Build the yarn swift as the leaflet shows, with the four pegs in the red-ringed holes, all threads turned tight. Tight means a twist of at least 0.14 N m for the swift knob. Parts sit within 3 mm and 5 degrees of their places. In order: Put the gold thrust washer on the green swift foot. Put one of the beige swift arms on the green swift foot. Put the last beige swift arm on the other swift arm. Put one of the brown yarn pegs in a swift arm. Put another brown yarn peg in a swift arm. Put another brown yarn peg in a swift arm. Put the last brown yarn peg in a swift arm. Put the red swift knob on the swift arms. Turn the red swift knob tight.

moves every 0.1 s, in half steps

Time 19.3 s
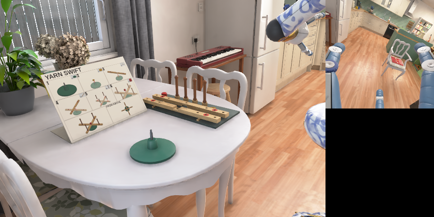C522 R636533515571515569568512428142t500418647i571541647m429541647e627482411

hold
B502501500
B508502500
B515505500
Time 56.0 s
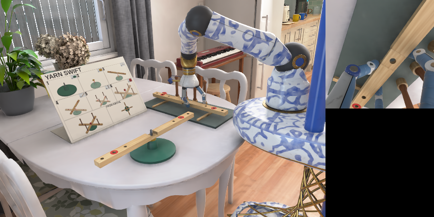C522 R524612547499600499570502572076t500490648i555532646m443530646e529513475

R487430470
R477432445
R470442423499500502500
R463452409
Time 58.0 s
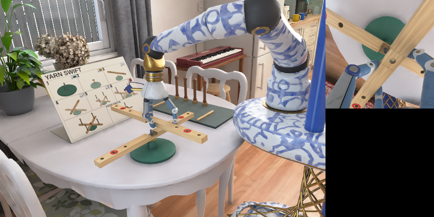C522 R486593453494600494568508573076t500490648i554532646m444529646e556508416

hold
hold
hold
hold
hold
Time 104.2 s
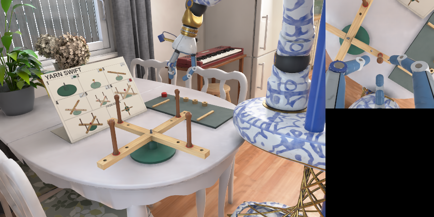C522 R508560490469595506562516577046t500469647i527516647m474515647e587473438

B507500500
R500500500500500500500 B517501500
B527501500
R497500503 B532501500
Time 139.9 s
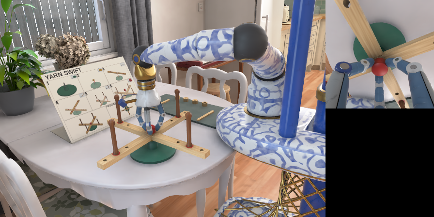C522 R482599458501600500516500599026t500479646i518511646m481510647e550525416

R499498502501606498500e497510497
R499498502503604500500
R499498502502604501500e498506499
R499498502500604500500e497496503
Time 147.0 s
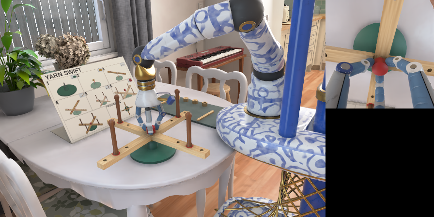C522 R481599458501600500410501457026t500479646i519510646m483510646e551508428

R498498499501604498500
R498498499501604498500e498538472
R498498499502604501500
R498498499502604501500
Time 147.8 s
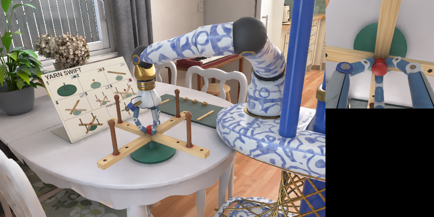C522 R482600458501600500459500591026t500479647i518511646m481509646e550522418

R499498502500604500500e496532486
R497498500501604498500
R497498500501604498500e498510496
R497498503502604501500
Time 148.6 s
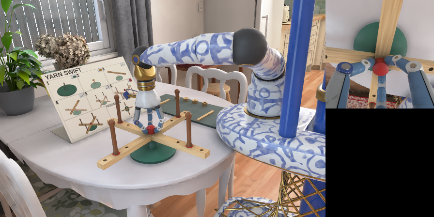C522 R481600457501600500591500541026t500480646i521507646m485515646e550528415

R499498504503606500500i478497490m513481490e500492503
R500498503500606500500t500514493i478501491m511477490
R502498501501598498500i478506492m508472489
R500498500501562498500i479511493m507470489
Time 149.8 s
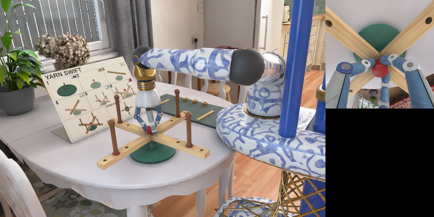C522 R481600458501600500590499457024t500481646i518499643m491521645e548538412

R498494496t500505498i494501498m503489497e491544495
Rt500499500i500501500m499500500
R500494497t500499500i500501500m498500500
R498492499t500498500i500502500m496500501
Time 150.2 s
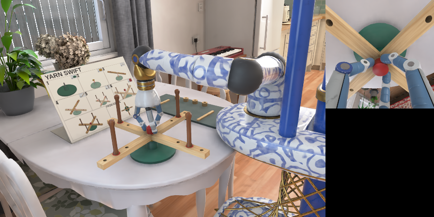C522 R481599458501600500590499456029t500479646i522498644m490523645e547544412

R500494500t500498499i500503499m497500500
R500494500t500496500i501504500m494501500
R501478498t500490500i507512501m486499500
R502460501t500485501i514517502m482500501
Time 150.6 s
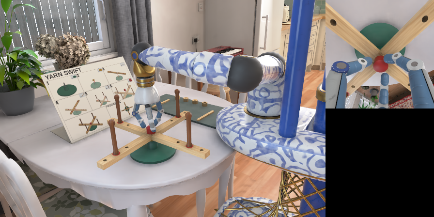C522 R481597458501600500590499456036t500474646i524503644m484523645e547543412

R502454501499492504500t500482500i517521501m480501501
R502458501499482507500t500483500i514515501m482503501
R502464501499476510500t500489500i508508501m487502501
R502468501498470511500
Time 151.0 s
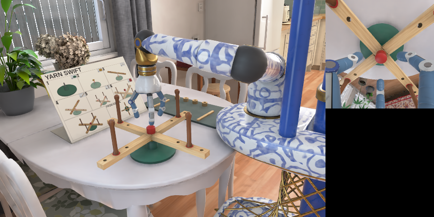C522 R481587458495600499595505469078t500453646i541523646m461524647e549537412

R502468501499466513500e517484496
R502468501501468514500
R501470498501468514500
R501470498501466514500
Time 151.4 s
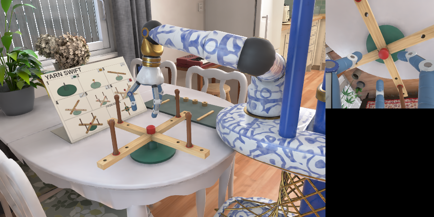C522 R481580458485599496599515495080t500452646i542524647m459524647e554532411

R502470501504468514500
R502470501504468514500e512496495
R502470501504468514500e504512493
R500470503505468515500e499522492
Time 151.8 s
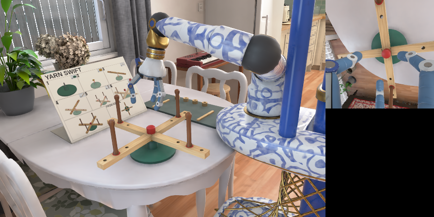C522 R481573458475597494595525520080t500452646i542524647m459524647e556531410

R502470501505470515500e498524493
R500472500507470514500e497522495
R502478501505476510500e494516498
R502484501503484508500e494516498
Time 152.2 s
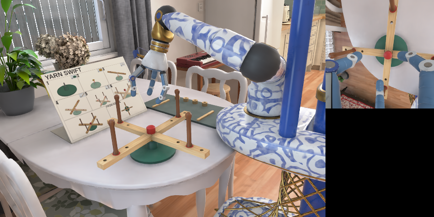C522 R481568458468594493586533539080t500452646i542524647m459524647e556536409

R500492500502492504500e496510499
R500498500
R499500502500500500500
hold
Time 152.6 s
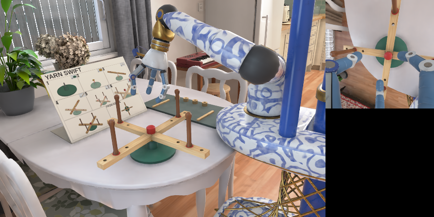C522 R481567458467594492585533542080t500452646i542524647m459524647e555537409

hold
hold
hold
hold
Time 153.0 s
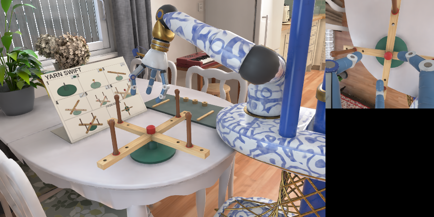C522 R481567458467594493585533542080t500452646i542524647m459524647e555537409

hold
hold
hold
hold
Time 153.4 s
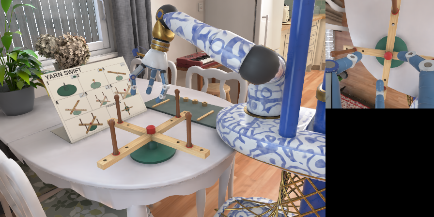C522 R481567458467594493585533541080t500452646i542524647m459524647e555537409

done
